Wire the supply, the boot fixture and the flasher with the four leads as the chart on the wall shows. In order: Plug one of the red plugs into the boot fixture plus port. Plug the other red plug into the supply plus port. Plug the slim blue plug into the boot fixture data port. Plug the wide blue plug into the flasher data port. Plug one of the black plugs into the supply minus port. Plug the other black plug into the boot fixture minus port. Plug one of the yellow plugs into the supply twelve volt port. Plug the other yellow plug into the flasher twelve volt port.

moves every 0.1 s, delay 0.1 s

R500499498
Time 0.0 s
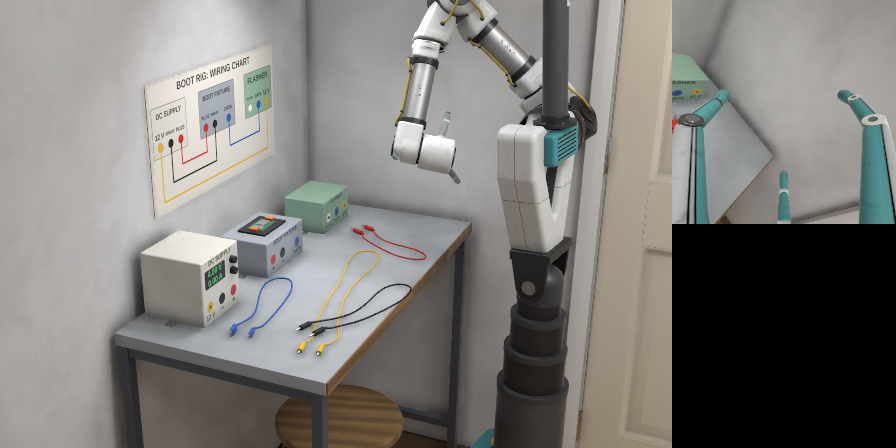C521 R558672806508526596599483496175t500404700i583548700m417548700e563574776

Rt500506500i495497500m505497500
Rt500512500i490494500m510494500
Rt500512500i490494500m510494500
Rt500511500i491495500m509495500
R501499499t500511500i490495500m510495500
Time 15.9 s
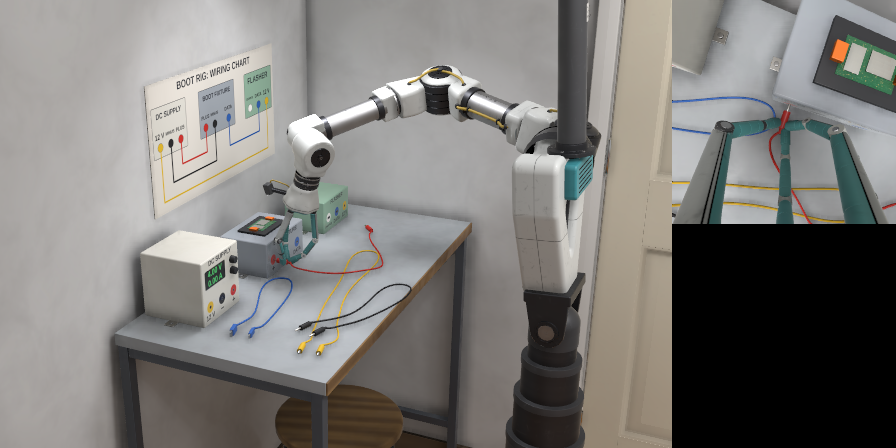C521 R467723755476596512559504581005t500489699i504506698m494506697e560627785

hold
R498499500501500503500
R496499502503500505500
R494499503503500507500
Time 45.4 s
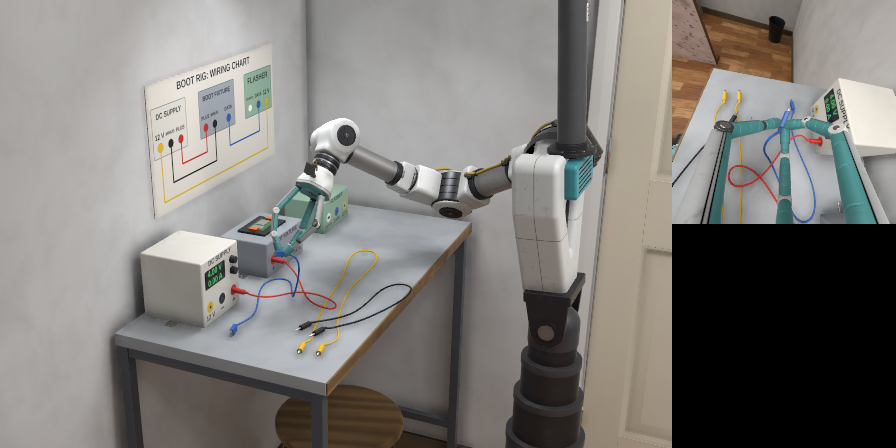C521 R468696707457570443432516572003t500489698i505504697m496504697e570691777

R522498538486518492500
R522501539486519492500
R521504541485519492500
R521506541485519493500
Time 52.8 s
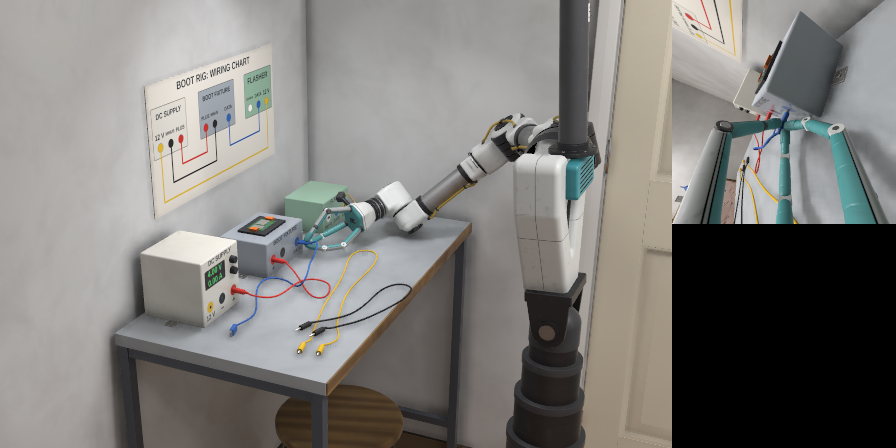C521 R479725785422518440516598509002t500490698i503504697m496505697e610662804

R494499501i480486489
R494499501
hold
hold
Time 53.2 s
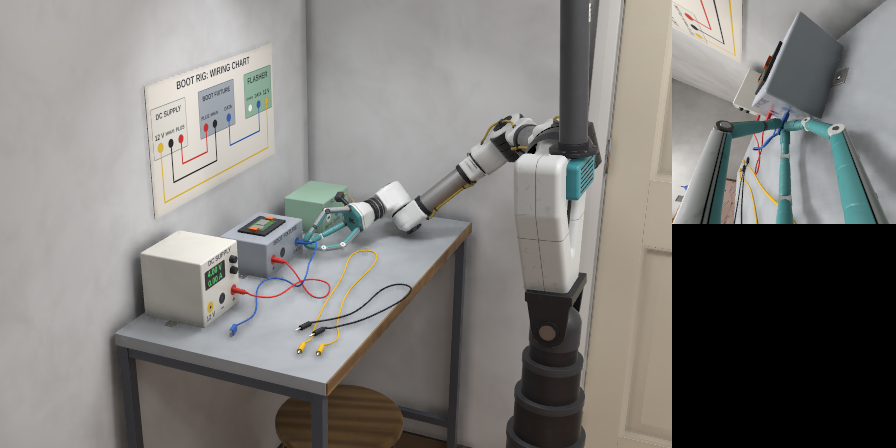C521 R479725785422518440516598509002t500490697i503504696m495505697e609662804

R495500501
R495500502
R494500502
hold
hold
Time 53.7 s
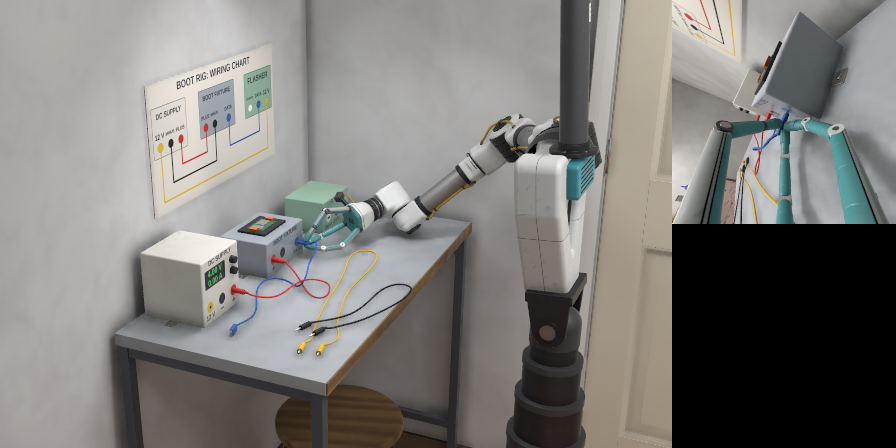C521 R479725785422518440516598509002t500490697i503504696m495505697e608663803

hold
R493499502t500521491i479484488m525484486
R492499503t500523490i477483487m527483485
R490499503m527482485e490499498
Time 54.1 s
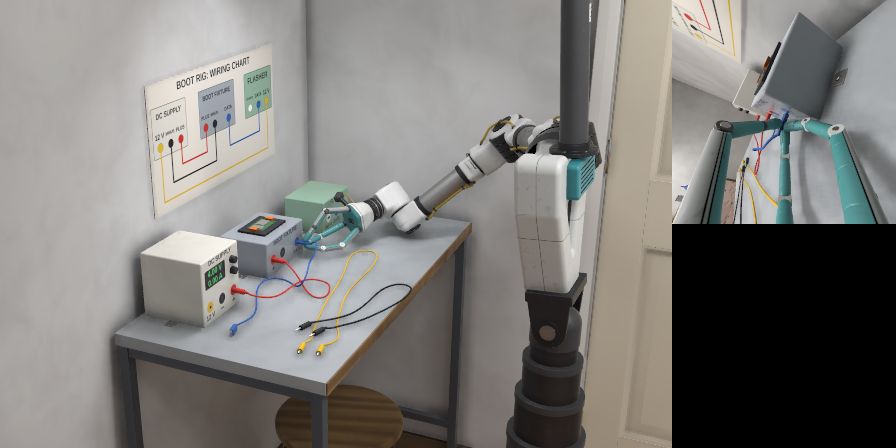C521 R478725785422518440516598509002t500491697i502505696m495505697e608663803

R491499502i476483486
hold
hold
hold
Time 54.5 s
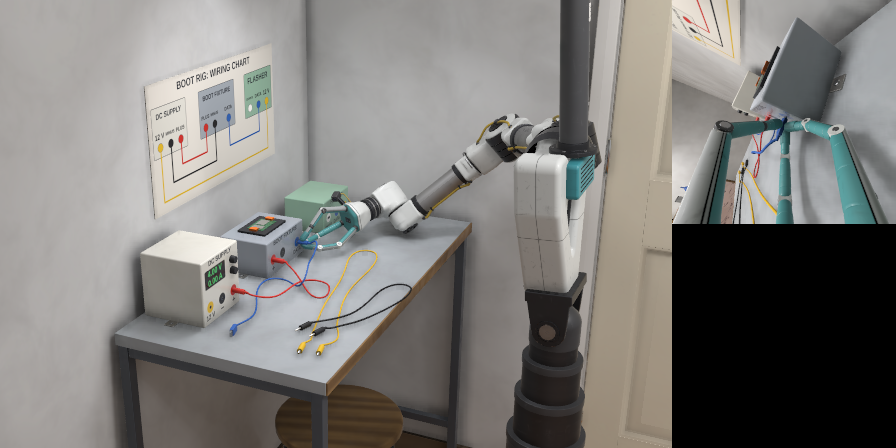C521 R476725786422518440516598509002t500491697i502505696m495505697e606662803

R498499500t500521491i478483487m526483485
R499499499t500515494i484488491m519487490
Rt500505498i494496497m507496497
R499499499t500499500i500501500m499500500
Rt500499500i501500500m499500500
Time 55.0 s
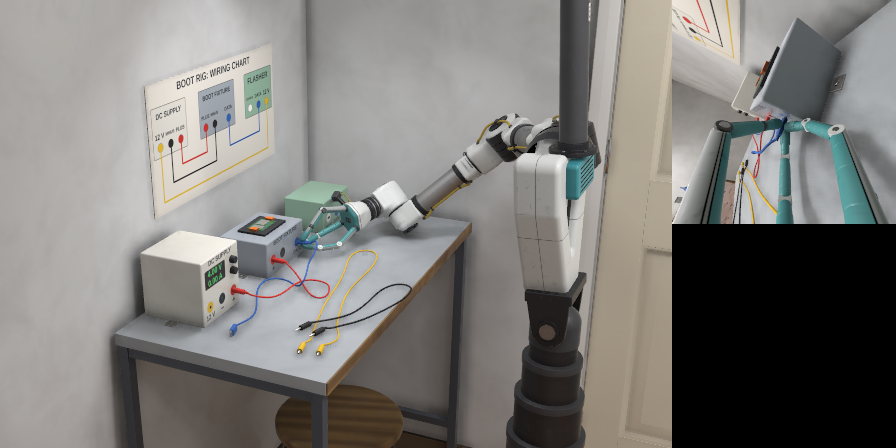C521 R476725786422518440516598509003t500491697i502505696m494505697e606662803

Rt500499500i501500500m499500500
Rt500499500i502501500m499501500
Rt500499500i503501500
Rt500499500
Rt500498500i505501501m499500500
R503499497501502501500t500499500i506501501m499501500
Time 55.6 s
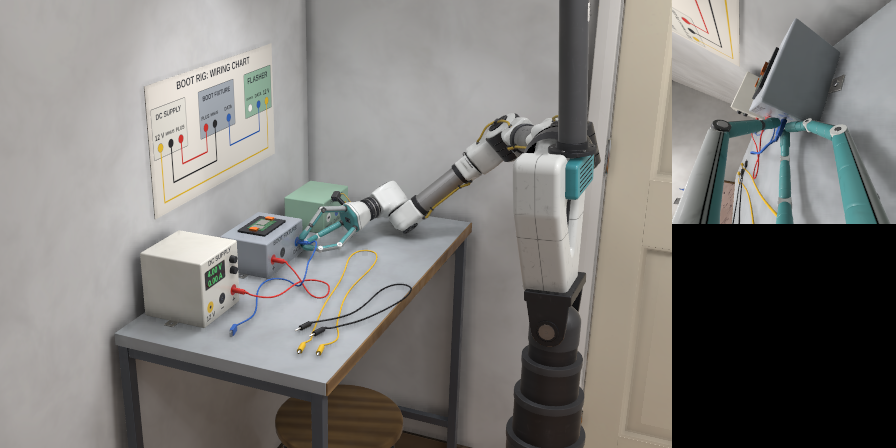C521 R476725786422519441517598509009t500487697i503507696m491507698e606662803

R506499496503503502500t500501500i507502501
R508500495505505503500i507501501
R509499495506505504500t500501500m499500500
R507500495t500498501i503501501m497501500
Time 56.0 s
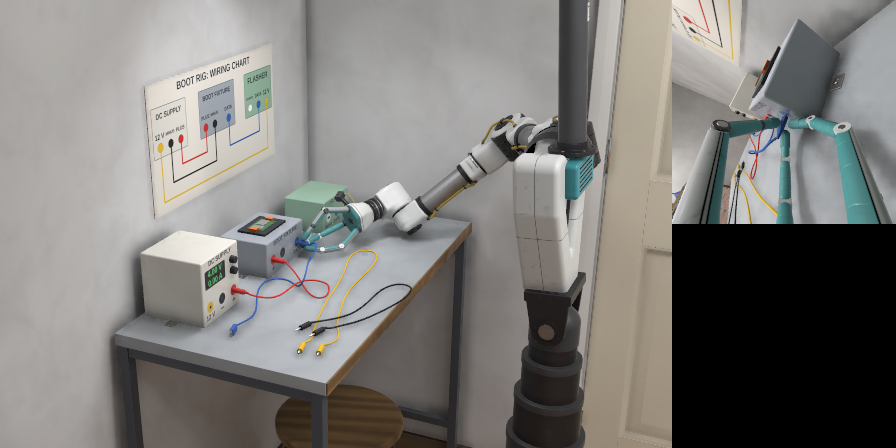C521 R478725786419519444515598512013t500488697i510508697m490508698e610662804

R505499497t500496502i504501502m495501501
Rt500495502i505501502m495501501
Rt500496501
Rt500497501i503500501
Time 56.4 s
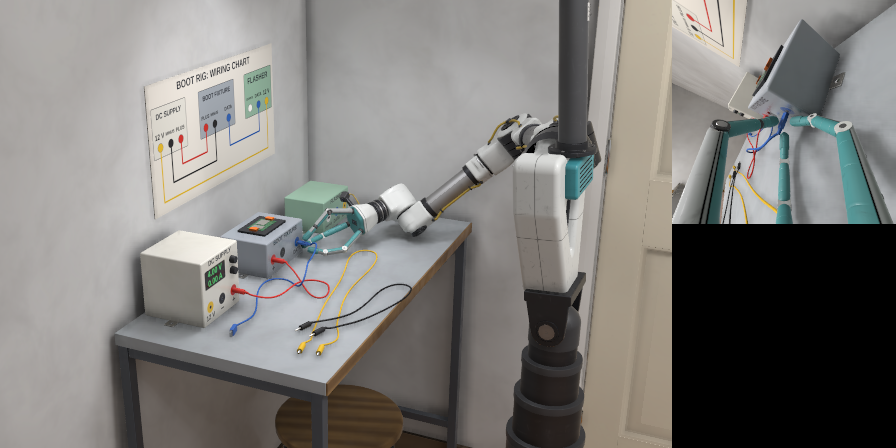C521 R479725785418519447513598514022t500483699i514509699m485509699e614662804

Rm499500500
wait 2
R501499498
R501499497t500503500i498499500m502499501
Rt500506500i496498500m503498501
R501499498m504498500
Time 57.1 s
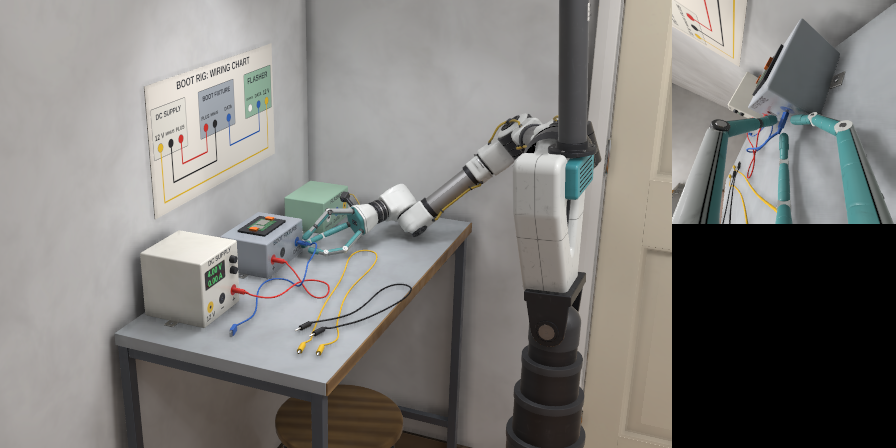C521 R479725785418519446513598514023t500483700i515509700m485509700e614662804

Rt500506500i496498500m505497500
Rt500506500i496497500m505497500
Rt500506500i496497500m505497500
Rt500500499i496497500m501499499
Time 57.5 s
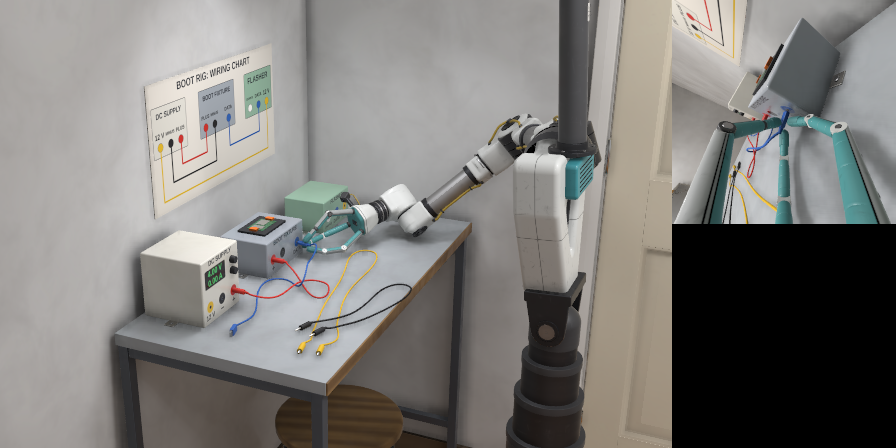C521 R479725785418519446513598514011t500489700i511506700m489507700e614662804

Rt500508497i492495497m509494496
Rt500518493i481489491m520488491
Rt500527489i472483485m530482485
Rt500527488i473482484m528481484
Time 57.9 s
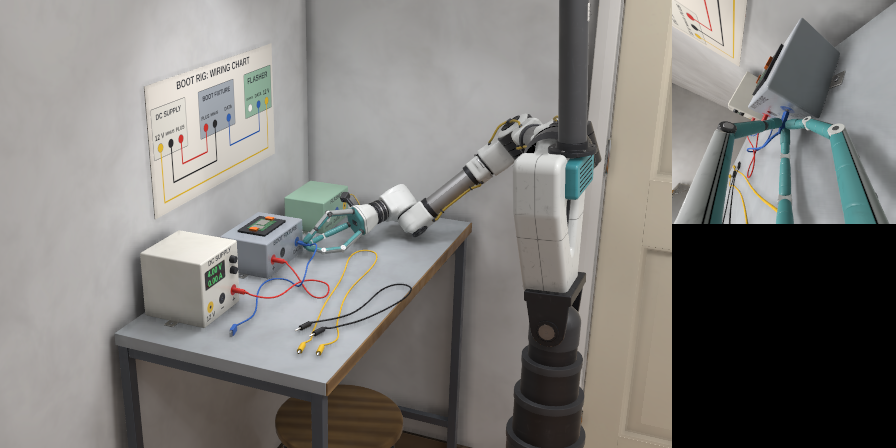C521 R479725785418519446513598514004t500491699i505506698m495506698e614662804

R499499499i474482485m527481485
R498499500t500526489
R496500501
R495500501
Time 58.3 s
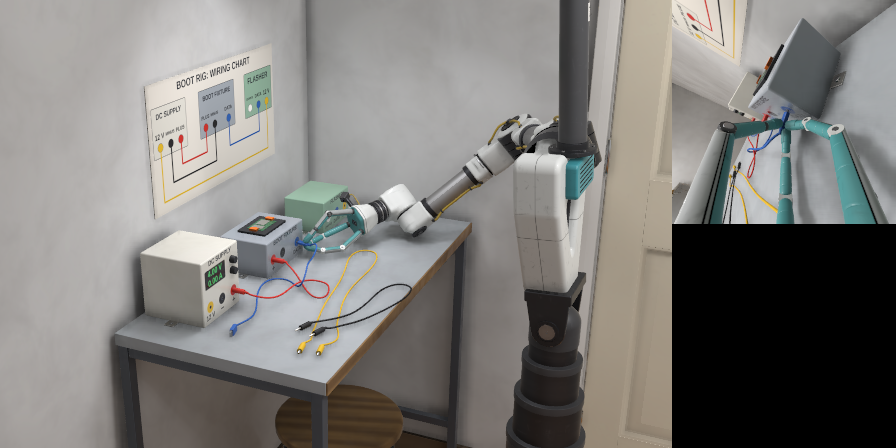C521 R479725785418518446513598514002t500492699i504506698m496506698e614663804

R495500501
R495499501
R495499501
hold
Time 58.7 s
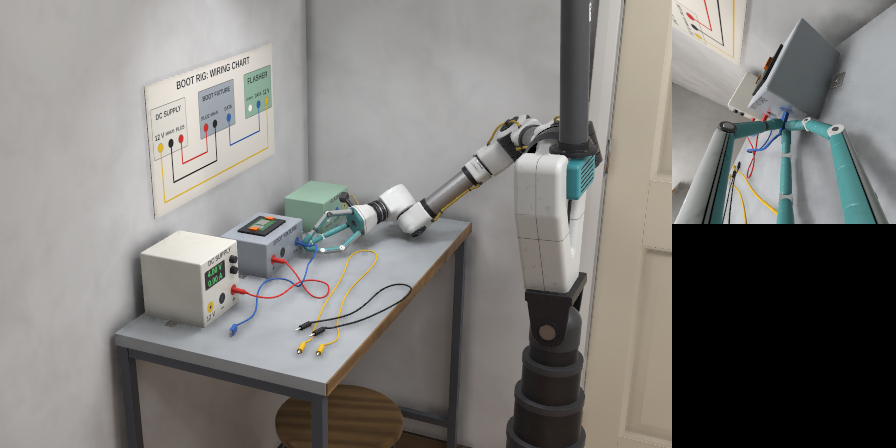C521 R479726785418518446513598514002t500492699i504506698m496506698e613663804

hold
R495498501
R495497501t500524490m526479484
R495496501
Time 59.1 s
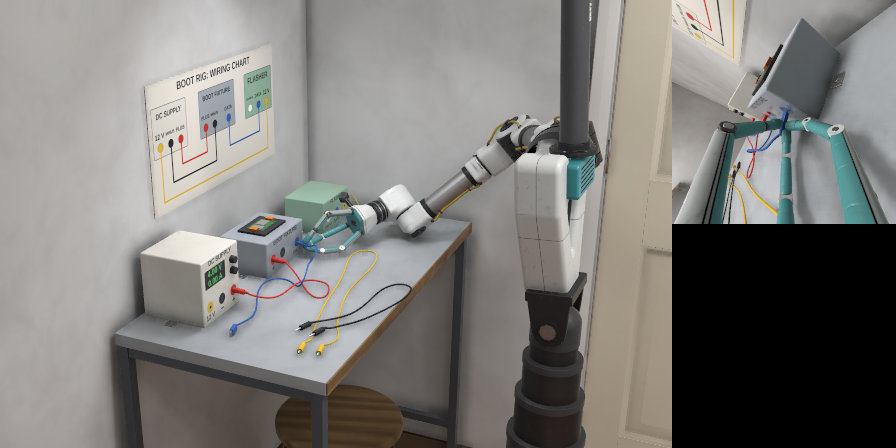C521 R478726785418518446513598514002t500492698i504506698m496507698e613663804

R495495501
hold
R495495501
Rm526481485
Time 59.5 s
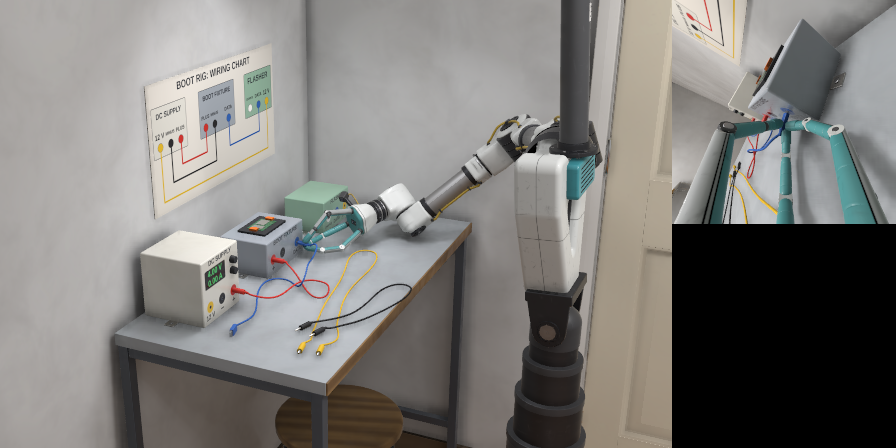C521 R478725785418519446513598514002t500492698i503506698m496506698e613663804

hold
hold
R495497501500501501500t500527488i473480483m530479482
R495496501499501501500t500529488i470478482m532478481
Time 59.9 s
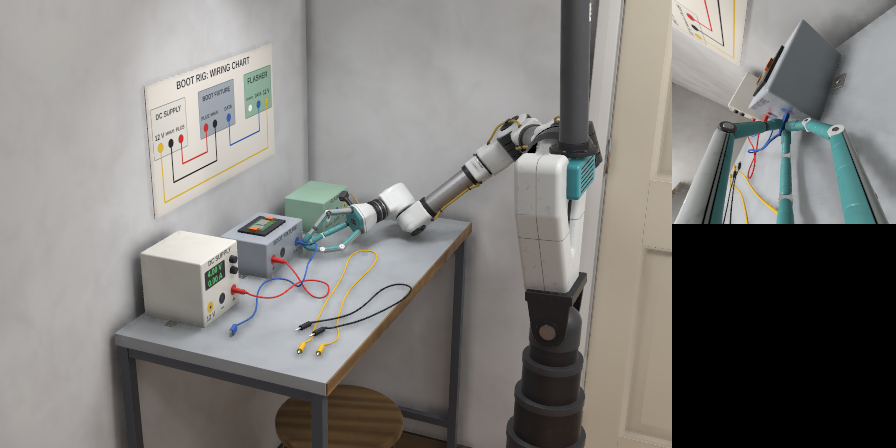C521 R478725785418519446513598514002t500492698i503506698m496506698e613663804

R494496501t500529487i470478481m532477480
Rt500530487
R493498501
Rm533478480
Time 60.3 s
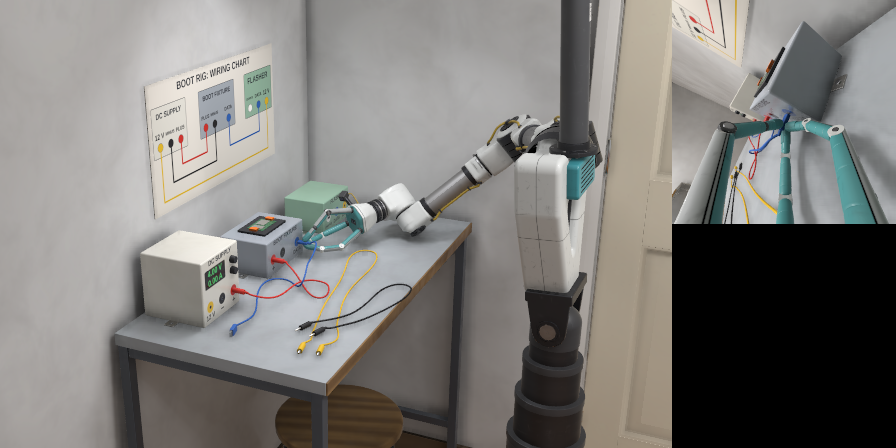C521 R478724785418518446513598513002t500492698i502506697m496506698e613663804

hold
R493498502i471478482
hold
hold
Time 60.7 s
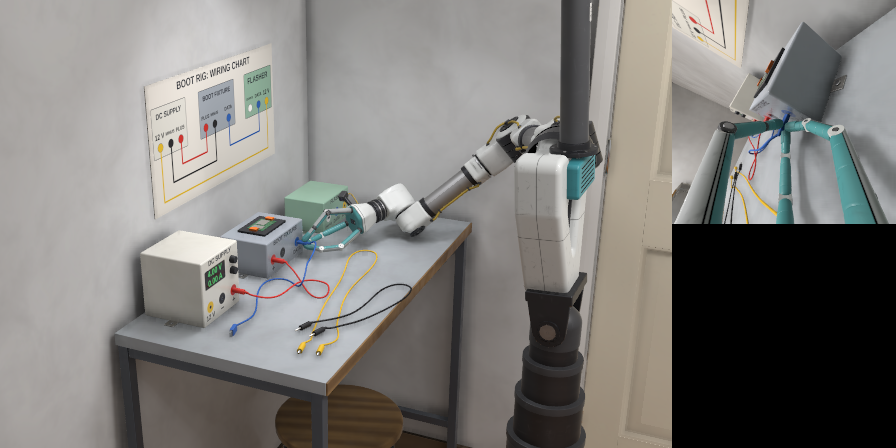C521 R478724786418517446512598513002t500492698i502506697m496506698e612663804

hold
R495498500t500529487
R495499500i472479483m532478481
R497499500t500528487m531479481
R499499499t500528488i473479484
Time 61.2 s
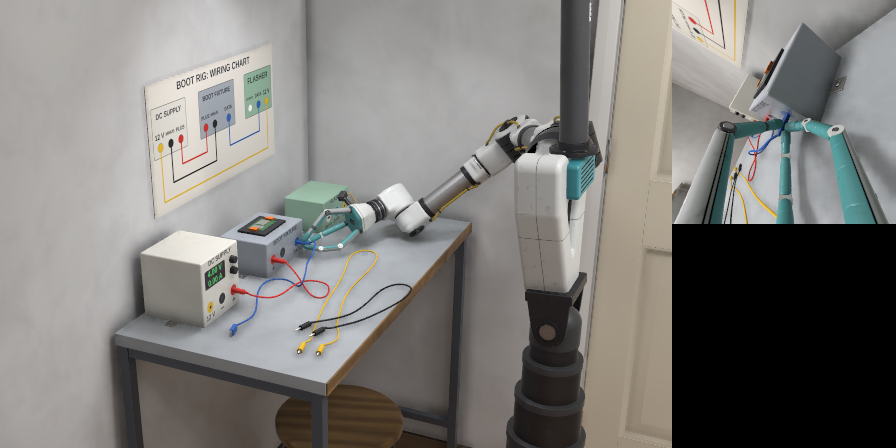C521 R477724786418517446512598513002t500492698i502506697m495506698e612663804

R501499498m531479482
R502499498t500521492i479484489m523484488
R502499497t500507498i492495497m508494497
R503499498t500500499i499500500m499500500
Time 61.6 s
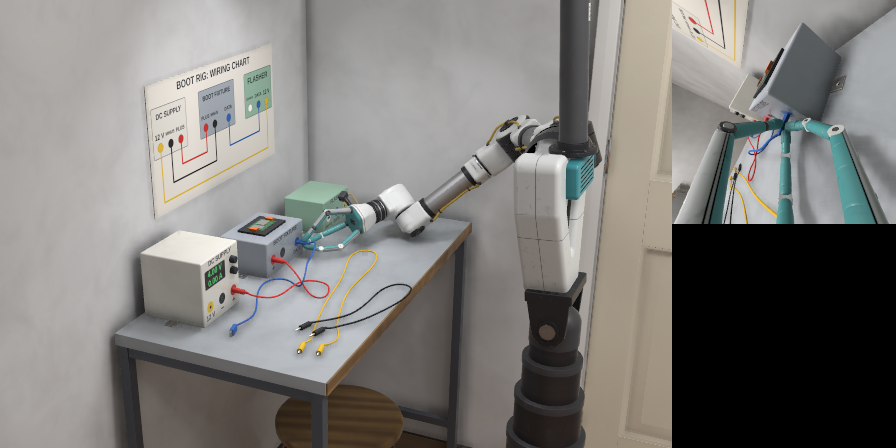C521 R478725786417517446512598513002t500492698i503506697m496506698e613663804

R504498499t500499500i500501500m499500500
R506496501t500499499i500501499m498501499
R508495506t500499499i501501499
R509495509t500495500i504502500m495502500
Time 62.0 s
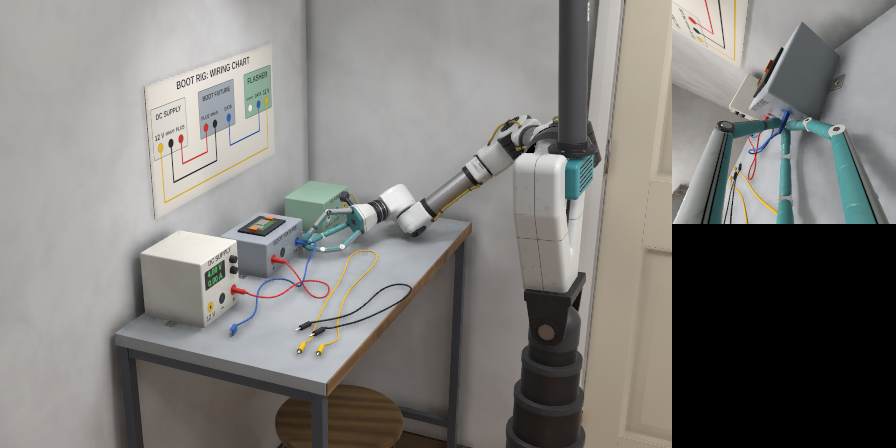C521 R479725786417518446513598513007t500489699i505508698m493507699e614663804

R507497508t500491501i510503501m491503501e500497501
R504498504i511502501m491503501
Ri508501501
Rt500498500i504500501m497500500
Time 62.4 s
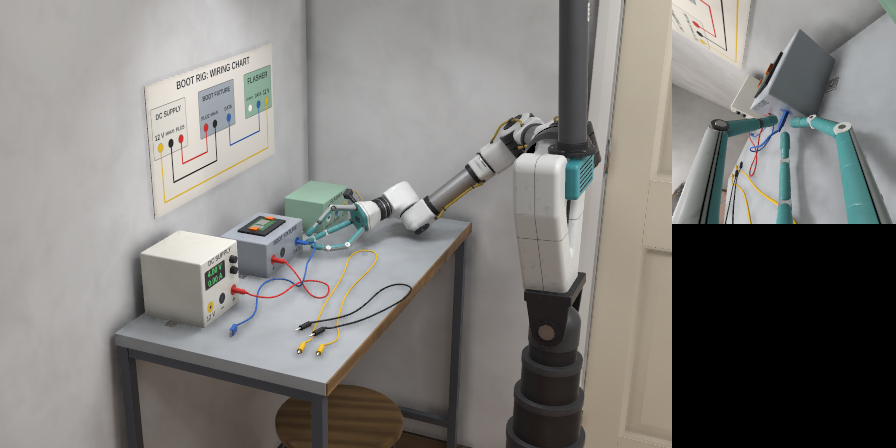C521 R481724789417518447513598513023t500481699i513510698m485510699e615662804

hold
hold
Ri501500500
Re503512497
Re506519496
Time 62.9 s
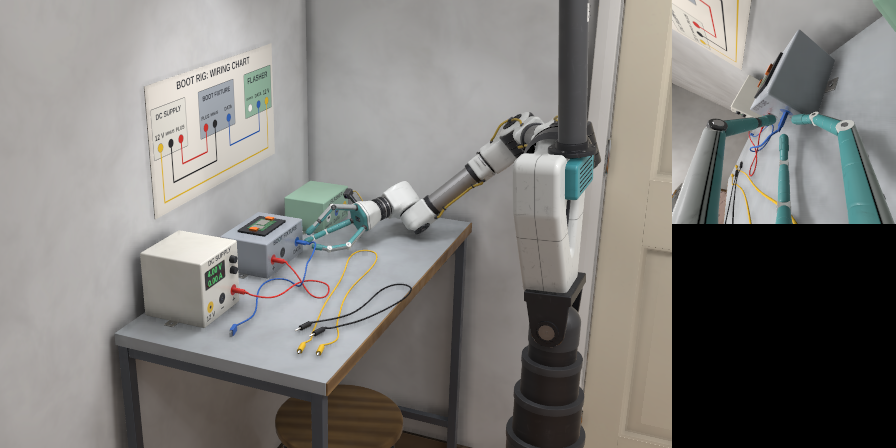C521 R481724789417518446513598513028t500479699i518510699m482510699e615662804

Re509525494
Re508525494
Re507525493
Re506525492
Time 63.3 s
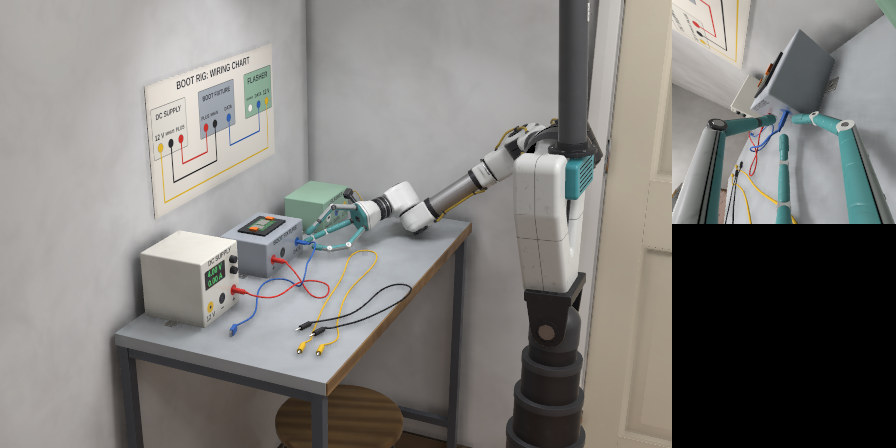C521 R481724789417518446513598513028t500479699i518510699m482510699e618668803

Re505524492
Re504525491
Re504525490
Re503526489
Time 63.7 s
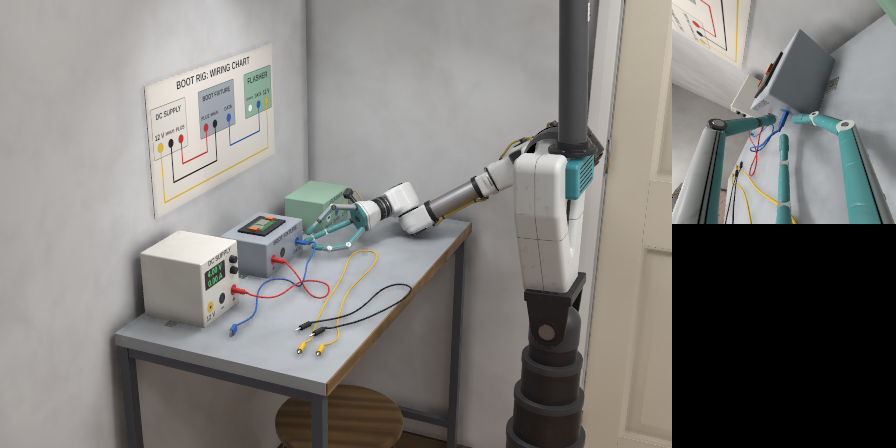C521 R481724789417518446513598513028t500479699i518510699m482510699e621675800

Re502526489
Re501526488
Re500526488
hold
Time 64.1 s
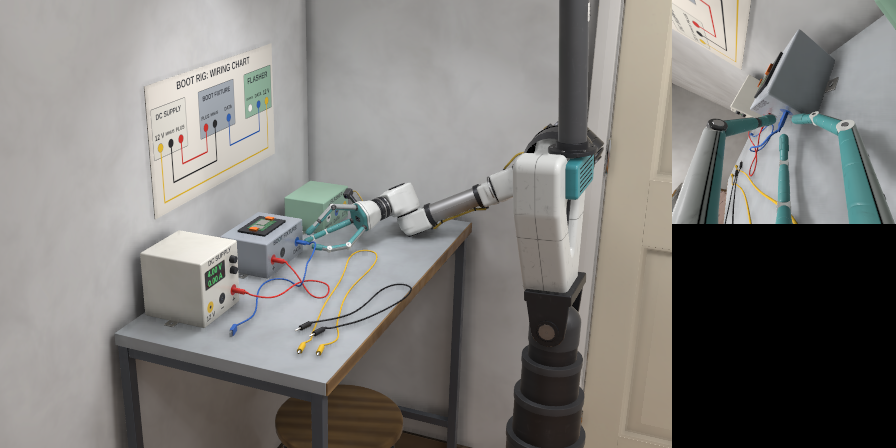C521 R481724789417518446513598513028t500479699i518510699m482510699e622683797

hold
hold
hold
hold
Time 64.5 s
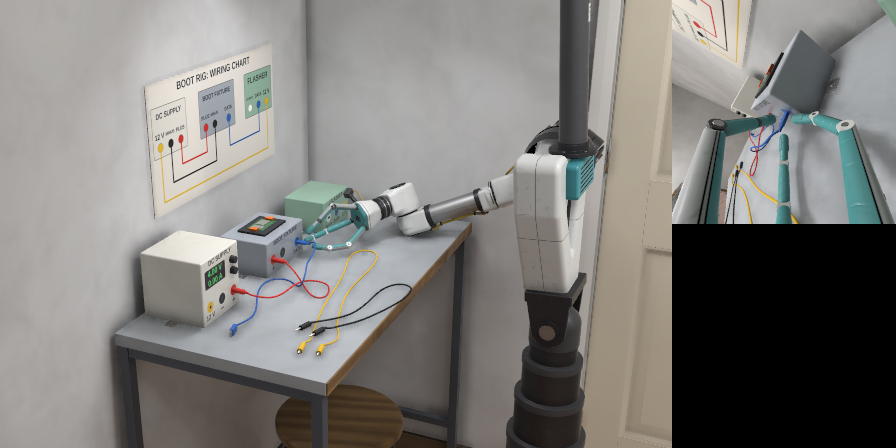C521 R481723789417518447513598513028t500479699i518510699m482510699e623687795

R508487501506500497500
R516473502512500494500
R519458498521500489500
R518456487527499484500
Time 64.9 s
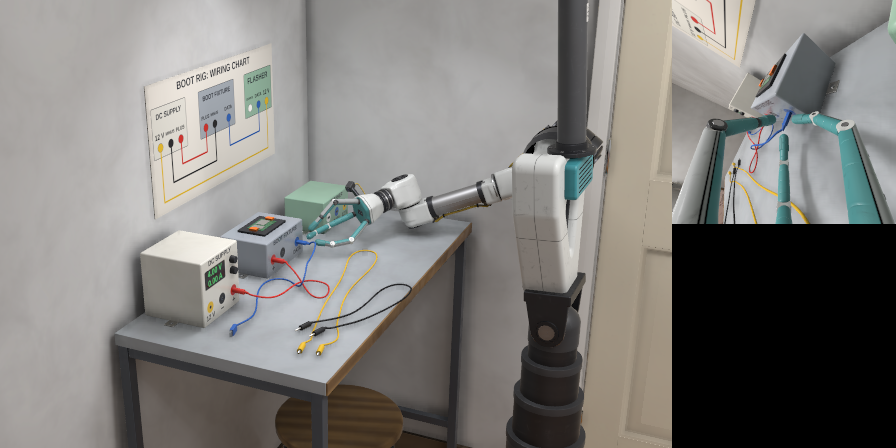C521 R484719790418525448516597520028t500479699i518510699m482510699e626683797

R509460470526499479500e505442518
R502466455522499475500e486457513
R496475444515501472500e466471509
R491482439510503471500
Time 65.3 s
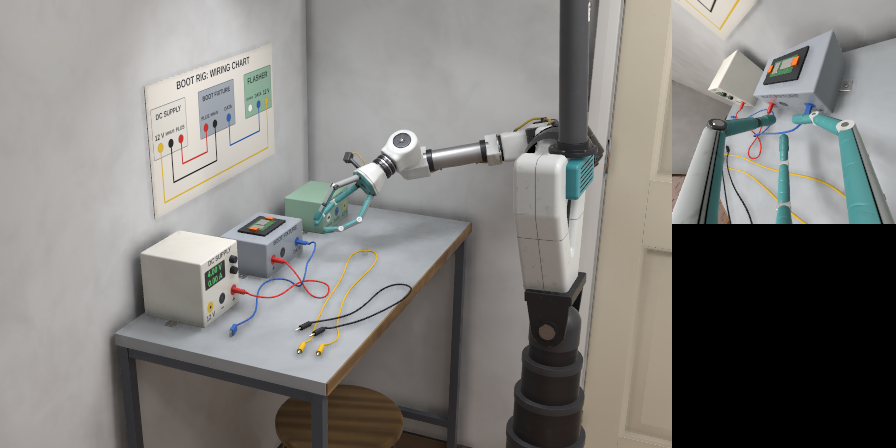C521 R487709780428556458537581545028t500479699i518510699m482510699e629664803

R487488437506506472500
R484490435504508475500
R482492434503511479500
R481494433502514482500
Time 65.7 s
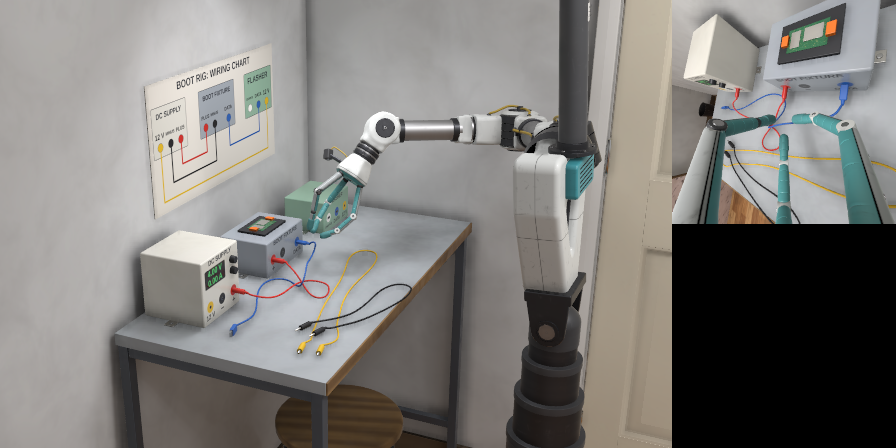C521 R484706759446577466562563547028t500479699i518510699m482510699e612657805

R480495432502517486500
R479497432502519489500e434484482
R478498432502521491500
R478499432502522493500
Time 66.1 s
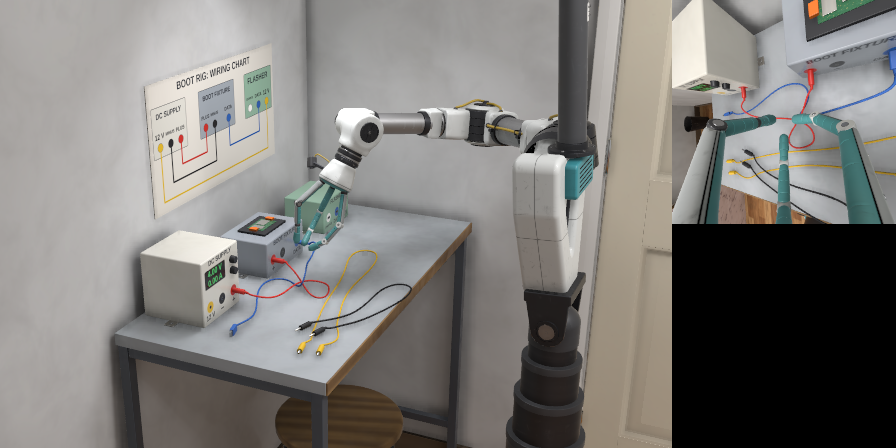C521 R477706738454586477579551534028t500479699i518510699m482510699e589653801

R476500433502522494500
R474501434502522494500
R472502435502522493500
R471504436501521492500
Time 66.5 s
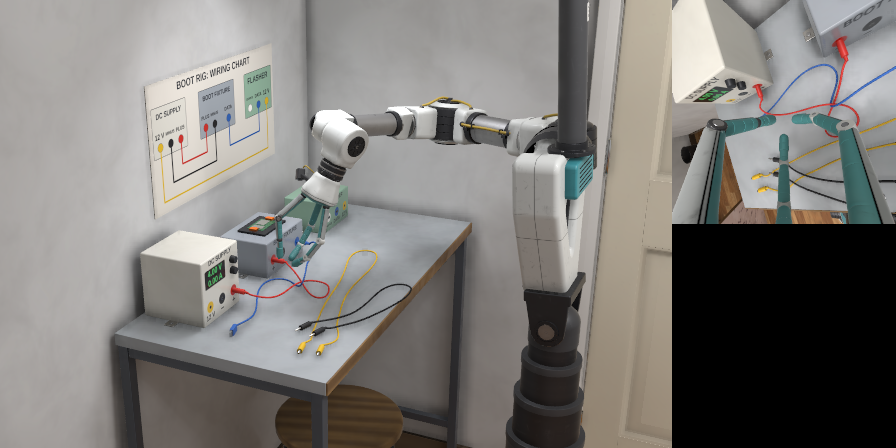C521 R469707717457590490589544514028t500479699i518510699m482510699e565648789

R468507438499520491500
R466510440498519491500
R463514444497518490500
R462517449496516490500
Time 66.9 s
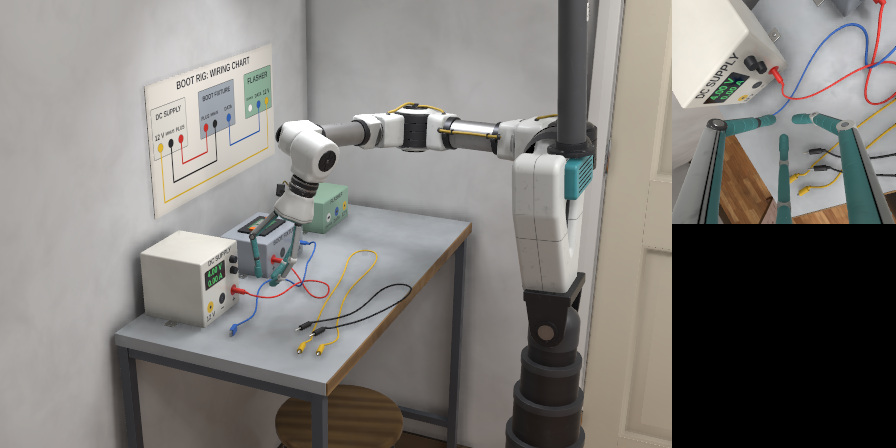C521 R458710698466594498594534493028t500479699i518510699m482510699e543647769

R464522459496513491500
R467525470497509494500
R473525482498506497500
R479522491499503499500
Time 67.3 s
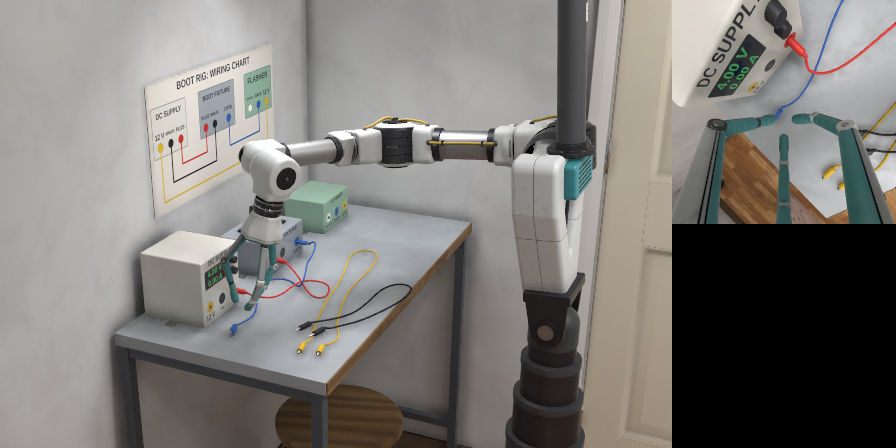C521 R447718685476597499595523478028t500479699i518510699m482510699e531650748

R488515496
R494508498
hold
hold
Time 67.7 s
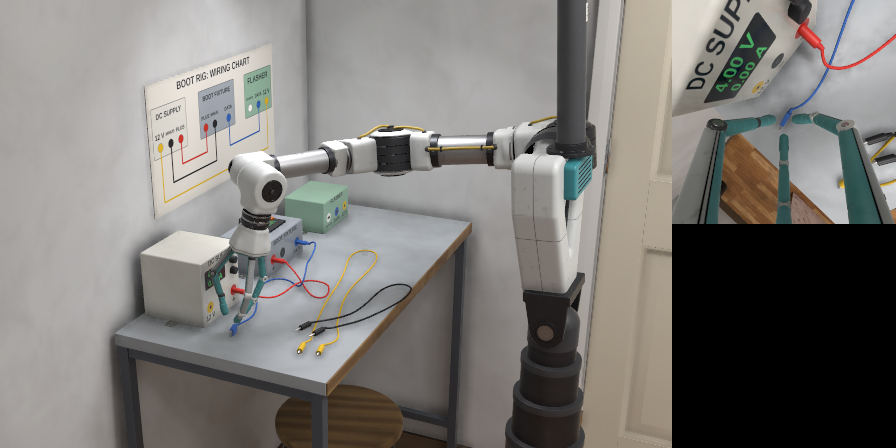C521 R442723684477597498594522476028t500479699i518510699m482510699e529652742

R501499499
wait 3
R501499500
hold
hold
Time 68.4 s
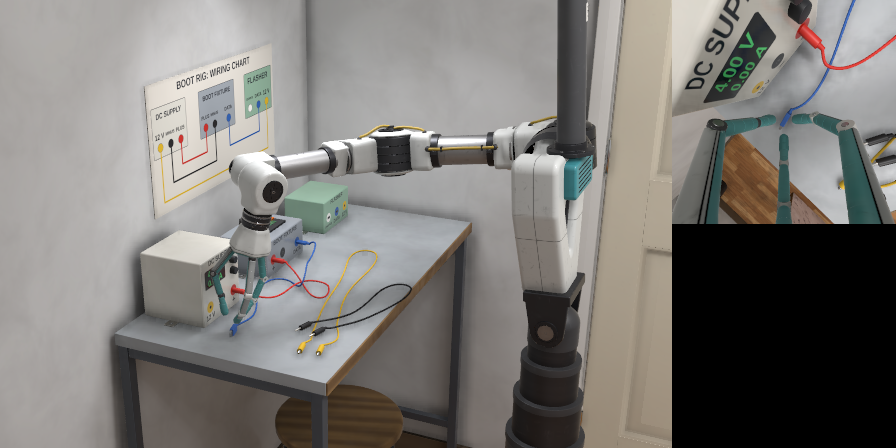C521 R442723684476597498594523476028t500479699i518510699m482510699e529652742

hold
R500507499499499499500t500501500i499500500
R500514500498498498500t500503500i495498499m504498499
R500519500497497497500t500501500i499500500m501500500
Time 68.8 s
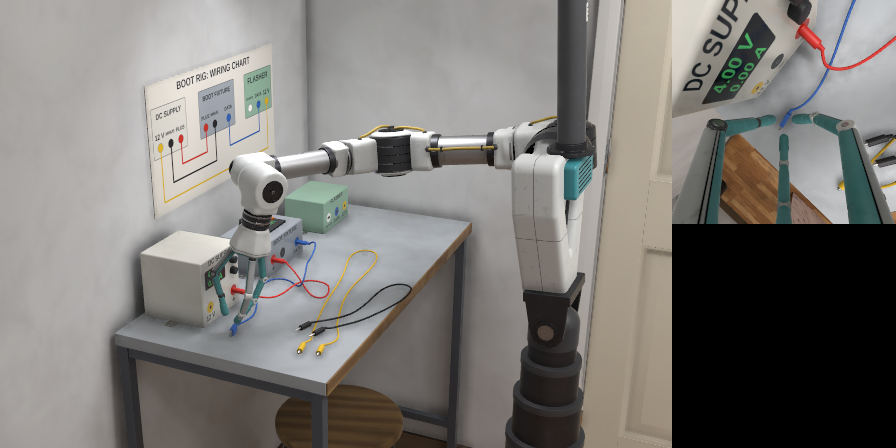C521 R442724684477597498595522477028t500480699i518510699m482510699e529653742

R499519500497497497500t500502499i496498499m504498499
R500516500t500500501i501500501m499500501
R500513499t500503499i496497499m504498499
R501508499t500507498i491495497m508495497
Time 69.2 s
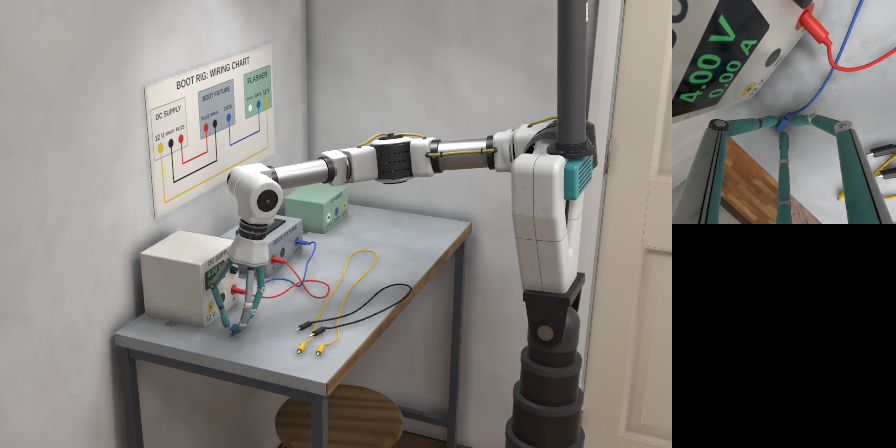C521 R442730684480598494596518479023t500482699i515509699m485509699e529657741

Rt500499500i502501500m499501500
Ri506504502
Ri506503503m498501503
Rm502499501
